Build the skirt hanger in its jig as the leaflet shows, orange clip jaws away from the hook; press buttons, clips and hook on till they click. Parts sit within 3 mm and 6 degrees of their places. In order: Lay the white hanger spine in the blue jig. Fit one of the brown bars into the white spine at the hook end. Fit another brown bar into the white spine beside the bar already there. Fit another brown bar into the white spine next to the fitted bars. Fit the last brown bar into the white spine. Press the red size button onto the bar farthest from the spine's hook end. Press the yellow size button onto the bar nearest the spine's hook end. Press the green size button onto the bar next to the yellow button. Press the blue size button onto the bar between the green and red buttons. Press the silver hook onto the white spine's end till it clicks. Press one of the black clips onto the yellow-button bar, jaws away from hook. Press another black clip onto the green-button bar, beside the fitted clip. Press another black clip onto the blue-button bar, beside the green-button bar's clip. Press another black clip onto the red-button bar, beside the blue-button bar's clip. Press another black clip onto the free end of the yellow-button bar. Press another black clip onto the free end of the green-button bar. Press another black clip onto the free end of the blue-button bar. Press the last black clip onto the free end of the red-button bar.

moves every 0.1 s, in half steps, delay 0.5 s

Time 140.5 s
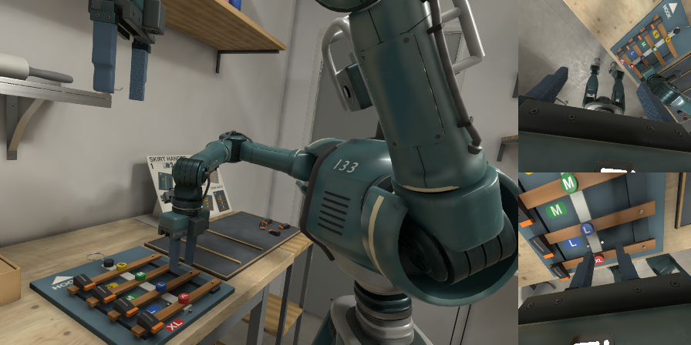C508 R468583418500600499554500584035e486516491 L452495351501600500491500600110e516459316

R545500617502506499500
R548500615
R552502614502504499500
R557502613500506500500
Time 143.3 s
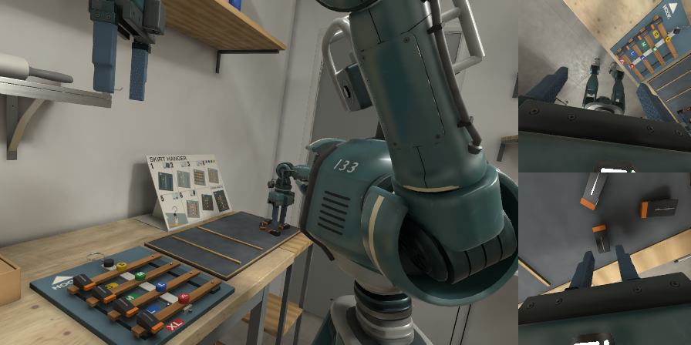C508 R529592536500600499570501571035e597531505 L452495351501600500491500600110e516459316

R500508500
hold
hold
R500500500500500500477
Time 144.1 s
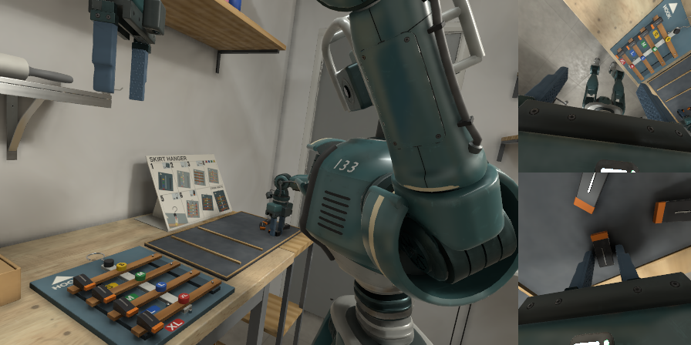C508 R528603536500600499571501570035e596534506 L452495351501600500491500600110e516459316

hold
R500476500500498500500
R498450497500490500500
R485428484500464500500e500482503
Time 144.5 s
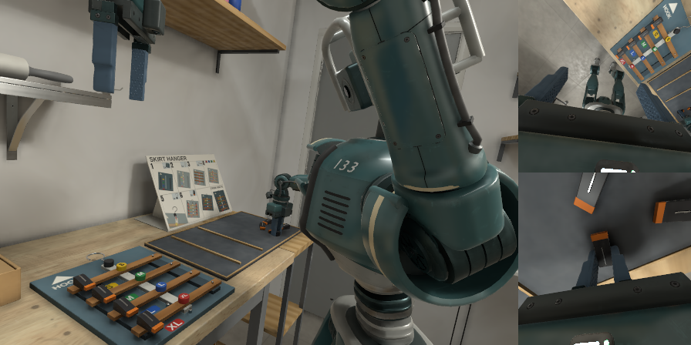C508 R528603536500600499571501570021e596534506 L452495351501600500491500600110e516459316

R466416466500438500500e490482510
R440434442500422500500e468484524
R421466424500414500500e451490535
R413486416500412500500e436490542
R410496413500412500500e420494544
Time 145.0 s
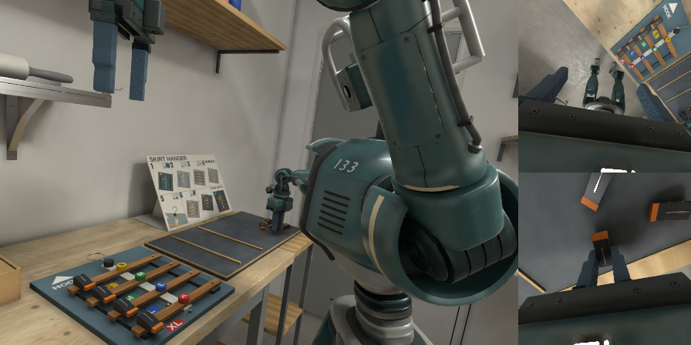C508 R526590533500600500556501583021e596531506 L453495351501600500491500600110e516459316

R413500413500414500500e413494541
R411500414498414501500e401488538
R412500411498412501500e388490531
R410500413498412501500
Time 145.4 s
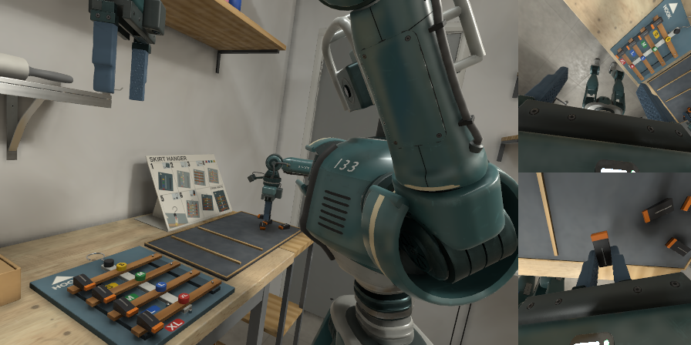C508 R511583519500600500502500600021e586528513 L452495351501600500491500600110e516459316

R410500413498414501500
R414500415500414500500
R412498411501412502500
R413500413498414501500
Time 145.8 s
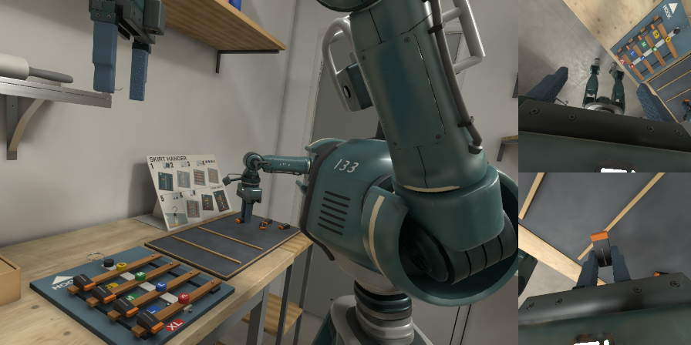C508 R492583499500600500439500579021e564526521 L452495351501600500491500600110e516459316

R411500414498412501500
R411500414498412501500
R413500413500414500500e388484443
R414502415501414502500
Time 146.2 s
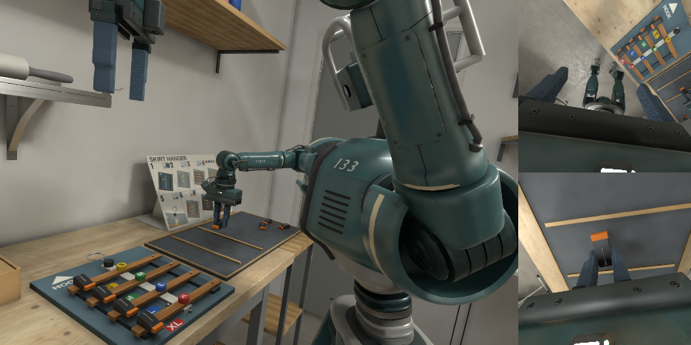C508 R473583480500600500403500524021e535522522 L452495351500600500491500600110e516459316

R415512416500414503500
R427528425498420501500
R453540453500442500500
R481544482501466502500
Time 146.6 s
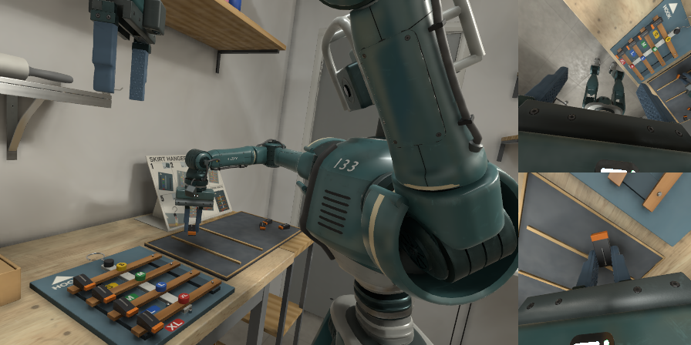C508 R451583459501600499413500451021e508520512 L452495351500600500491500600110e516459316

R496530498
R500510503498496501500
hold
hold
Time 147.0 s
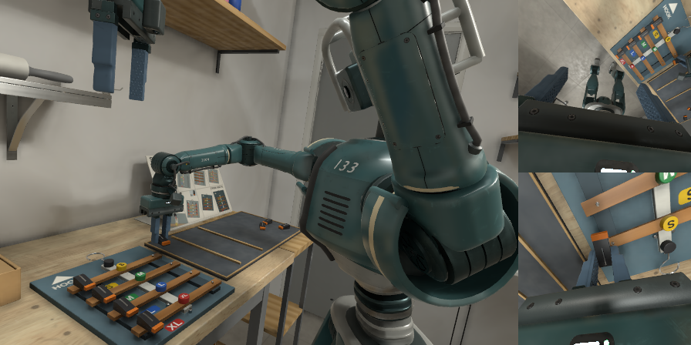C508 R438590445501600500448500414021e491521497 L452495351501600500491500600110e516459316

R497506500502502499500
R497512500
R497516500502500499500
R500518500
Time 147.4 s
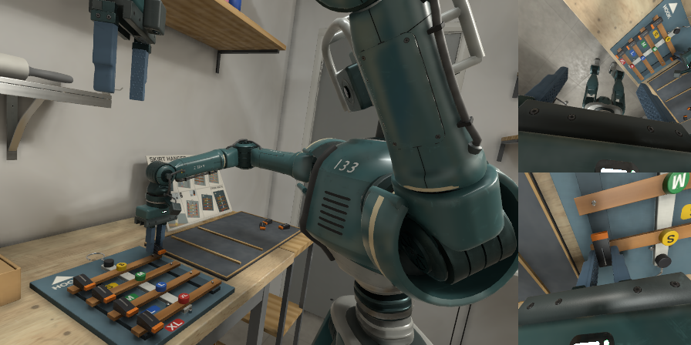C508 R437592445500600499452499412021e490523497 L452495351501600500491500600110e516459316

R500528500
R501538502
R501536502
R501536502
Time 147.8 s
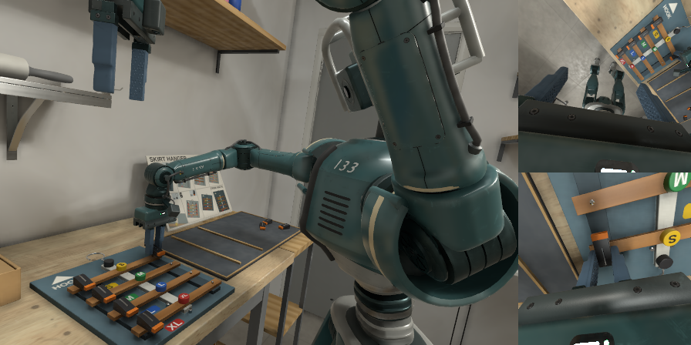C508 R437595445501600500452501412021e489524496 L452495351501600500491500600110e516459316

hold
hold
R501518502
R501504502
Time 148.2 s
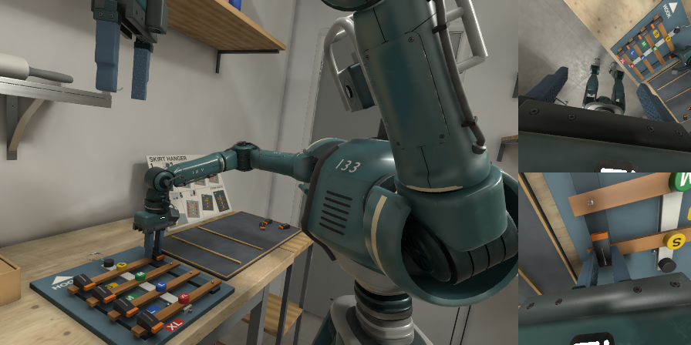C508 R437597445500600500452500413021e489525496 L454495351500600500491500600110e516459316

R501500502
R500500500500500500514
hold
hold
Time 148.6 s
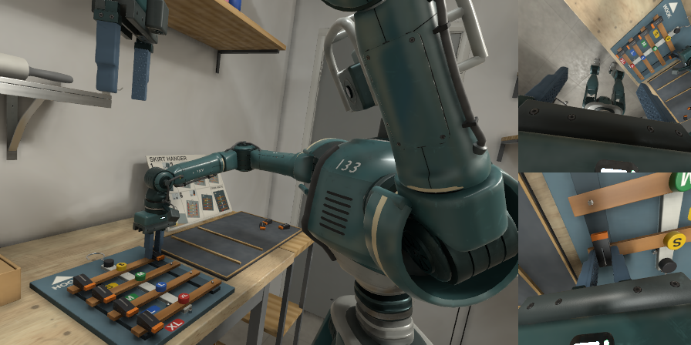C508 R437597445501600500452500412021e489525496 L453495351500600500491500600110e516459316

hold
hold
hold
R501478502
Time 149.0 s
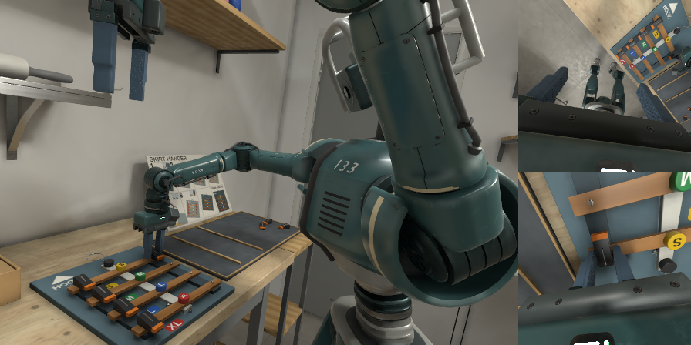C508 R437597445501600500452500412035e489525496 L452495351501600500491500600110e516460316

R505454506500502500500
R523440533500510500500e528472529
R545442561500520500500e553474553
R560462585500524500500e576488565
R569486596500524500500e594498569
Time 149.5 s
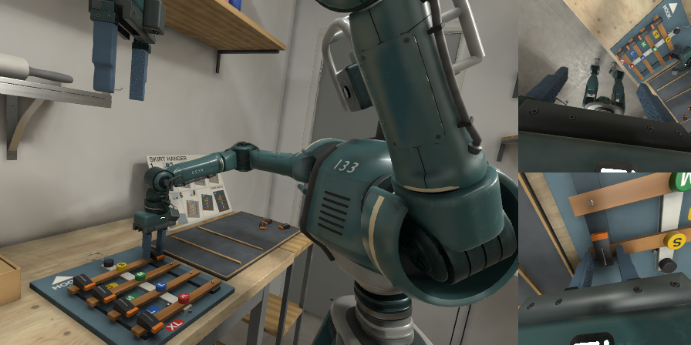C508 R437593445501600500451500413035e490524496 L452495351501600500491500600110e516459316

R572498601499526498500
R571500599499526498500
R572500601502526499500
R571500599502524499500
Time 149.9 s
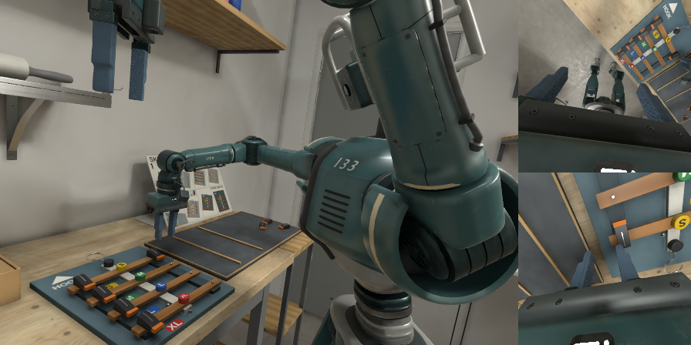C508 R445583457500600500441500419035e501519507 L453495351501600500491500600110e516459316

R571502602500526500500
R574502602500526500500
R572500601502524499500
R572500601502526499500e596514497
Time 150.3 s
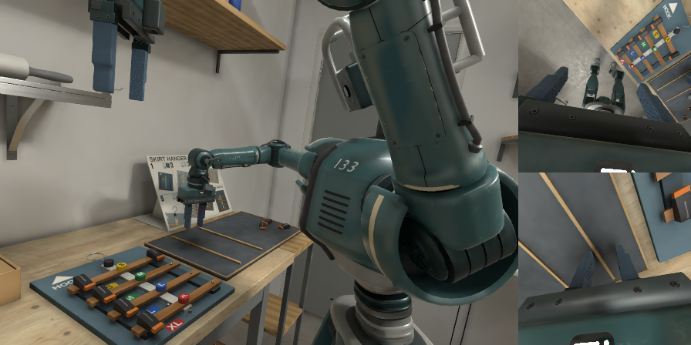C508 R462583480500600499426500433035e525521519 L452495351501600500491500600110e516459316

R572502601499526498500e594518491
R572502601500526500500e583512487
R572500601502526499500e573508484
R571500599502526499500e561506484
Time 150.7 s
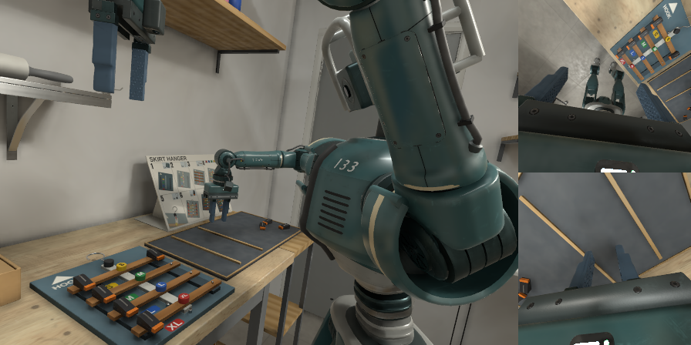C508 R479583505500600500413500450035e550524523 L452495351501600500491500600110e516459316

R571500602500526500500e551504484
R572502601500524500500e543504484
R569510596502524499500e529508488
R563522588502524499500
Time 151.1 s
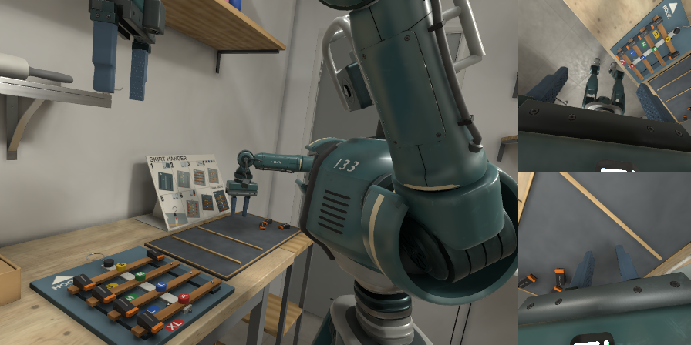C508 R495583527500600499405500469035e569527520 L453495351501600500491500600110e516459316

R541534557500516500500
R518540527502508499500
R503526508502504499500
R501510502
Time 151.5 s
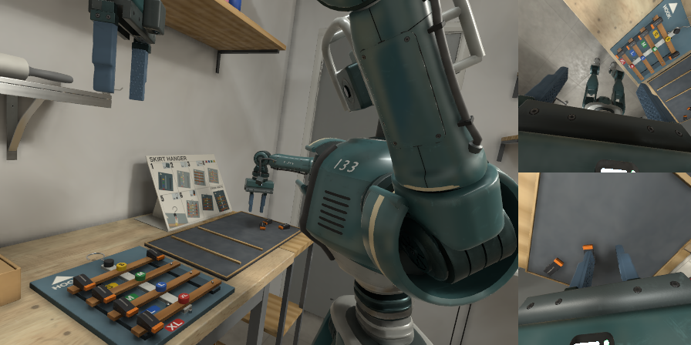C508 R509584547500600499401500485035e578528517 L453495351501600500491500600110e516459316

hold
hold
R496518498
R496538498
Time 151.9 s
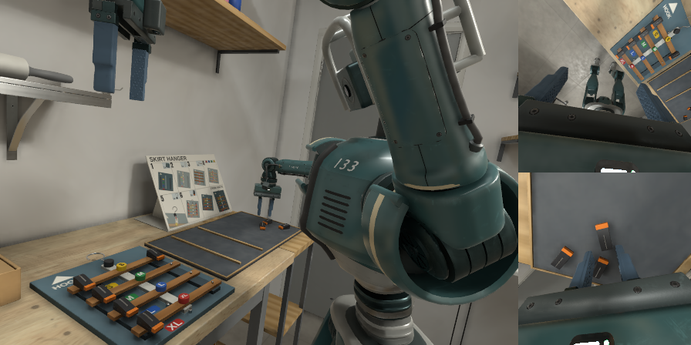C508 R515591555500600499400500494035e579528516 L452495351501600500491500600110e516459316

R494544499503498500500e496510501
R497540500e496512501
R499528498
R500518500
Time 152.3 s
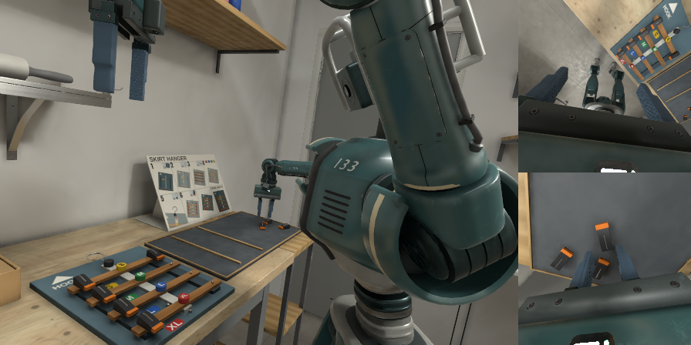C508 R515594554500600499400500494035e579528516 L452495351501600500491500600110e516459316

hold
R500502500
R500500500500500500477
hold
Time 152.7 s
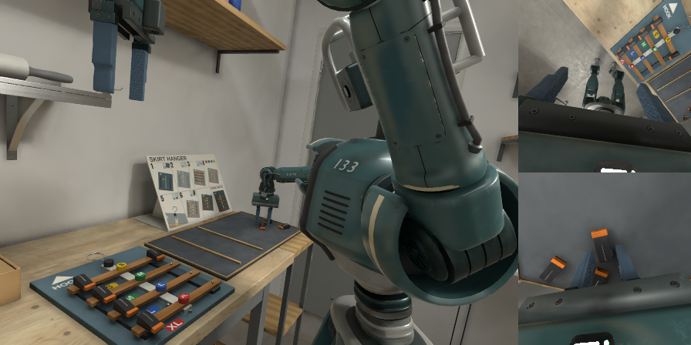C508 R514601554500600500400500493035e577530517 L452495351501600500491500600110e516459316

hold
hold
hold
hold
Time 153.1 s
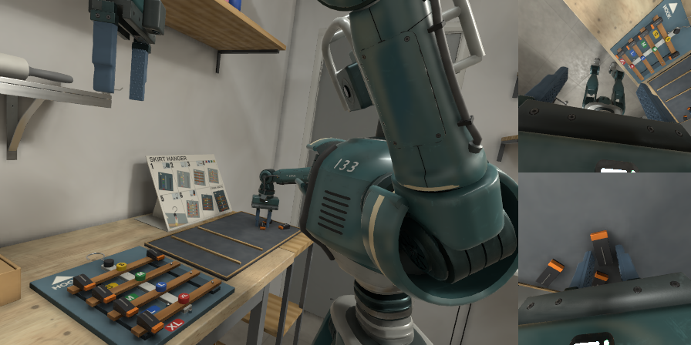C508 R514602554500600500400500493033e577530517 L452495351501600500491500600110e516459316

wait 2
R500476500
R499450496498498501500
R489426476498490501500e512492496
R475416454500482500500e506494498
R457436425502476499500e497490502
